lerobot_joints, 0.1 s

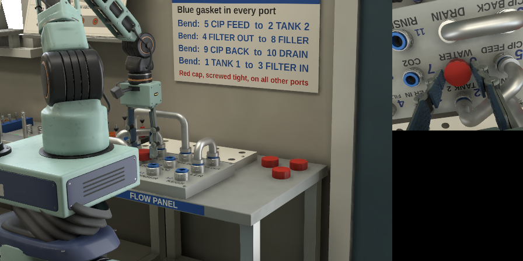R joints -56 40 -44 115 41 42 162, 439 158 68, 0 0 -100, -9 100 0, 52. Torso joints 356. Base. Camera -889 -911 527, 81 54 -24, 55 -83 -2
{"j1.pos": -56.3, "j2.pos": 39.9, "j3.pos": -43.7, "j4.pos": 115.0, "j5.pos": 41.2, "j6.pos": 42.0, "j7.pos": 161.6, "grip.pos": 37, "t1.pos": 356.4, "forward.pos": 0.0, "left.pos": 0.0, "turn_left.pos": 0.0}

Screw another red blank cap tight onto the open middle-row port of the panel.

{"j1.pos": -58.2, "j2.pos": 37.5, "j3.pos": -46.2, "j4.pos": 114.7, "j5.pos": 38.7, "j6.pos": 44.5, "j7.pos": 163.5, "grip.pos": 42, "t1.pos": 356.6, "forward.pos": 0.0, "left.pos": 0.0, "turn_left.pos": 0.0}
